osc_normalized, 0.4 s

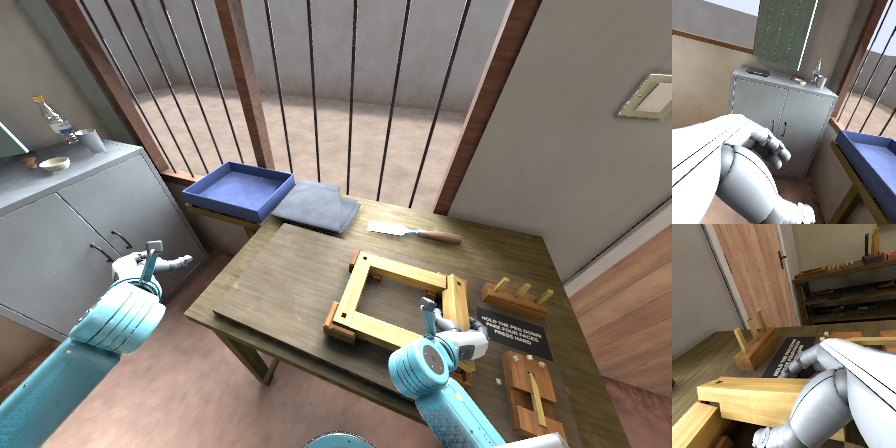R 334 -318 63, 73 -34 -59, -46 -89 -6, 57, tips 15 11 124, 21 83 125, 4 82 125. L 505 299 190, 79 -21 -57, -26 -97 0, 56, tips 15 -11 124, 21 -82 126, 4 -82 126. Base. Head -9 43. Camera 147 -12 576, 72 -11 -68, -15 -99 0

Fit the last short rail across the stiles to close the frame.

[0.001, -0.014, -0.049, 0.350, -0.126, -0.032, -0.18, 0.000, 0.000, 0.000, 0.000, 0.000, 0.000, 0.000, 0.000, 0.000, 0.000, 0.000, 0.000, 0.000, 0.000, 0.000, -0.17, 0.000, 0.000, 0.000, 0.000, 0.000, 0.000, 0.000, 0.000, 0.000, 0.000, 0.000, 0.000, 0.000, 0.000]
